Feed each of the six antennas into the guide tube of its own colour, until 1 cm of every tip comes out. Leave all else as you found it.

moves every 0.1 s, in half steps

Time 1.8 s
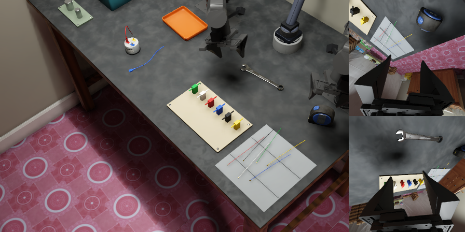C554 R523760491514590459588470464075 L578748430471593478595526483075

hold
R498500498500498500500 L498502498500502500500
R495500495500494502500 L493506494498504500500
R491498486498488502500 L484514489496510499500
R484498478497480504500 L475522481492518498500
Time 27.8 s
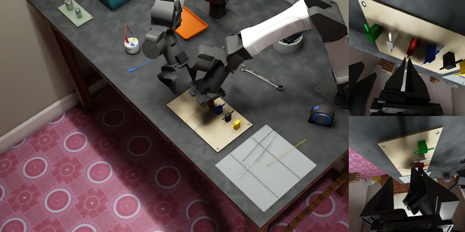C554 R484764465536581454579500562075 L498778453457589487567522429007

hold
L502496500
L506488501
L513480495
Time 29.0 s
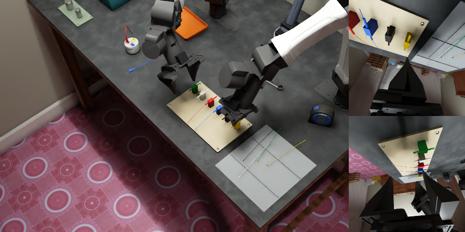C554 R484764465536581454579500562075 L522774427464590476573511433000

L577518412489492494500
L568526416491492494509
L552536427493494496500
L536538444
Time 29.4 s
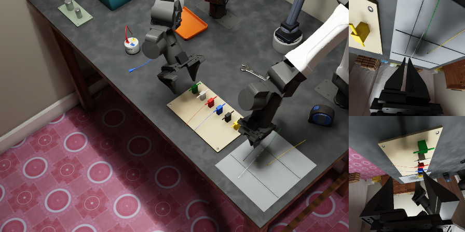C554 R484764465536581454579500562075 L533779413468589469577505436008

L522532464
L512520482
L504510493
L500504498
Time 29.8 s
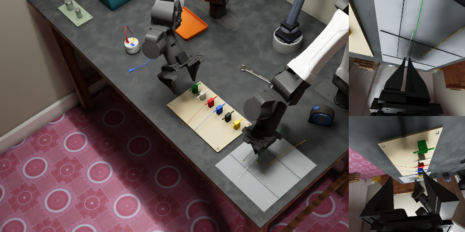C554 R484764465536581454579500562075 L535782409468589468577505436008

hold
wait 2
L496504499
L492508498
L489514496498500498500
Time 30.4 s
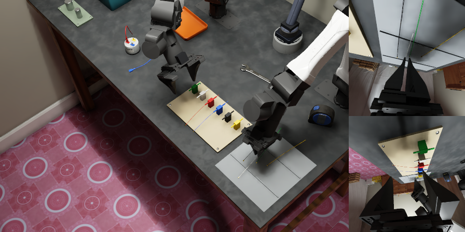C554 R484764465536581454579500562075 L535783409468589469577505436008

L489518494
L491518494
L495514497
hold
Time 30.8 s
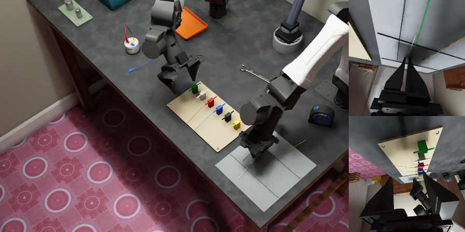C554 R484764465536581454579500562075 L533786408469590468577504436008

hold
hold
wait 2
L500502500500500500497
hold
